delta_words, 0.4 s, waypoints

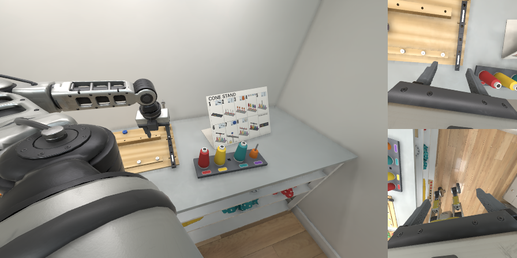R 352 161 16, 0 100 0, 65 0 -76, 110. L -148 353 419, -2 97 24, 99 -1 12, 68. Base. Head 49 38. Camera 553, 0 62 79, 100 0 0

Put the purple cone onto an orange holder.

R right 0 L left 144 down 13 away 19 tipnear 6 ccw 3 tipright 1
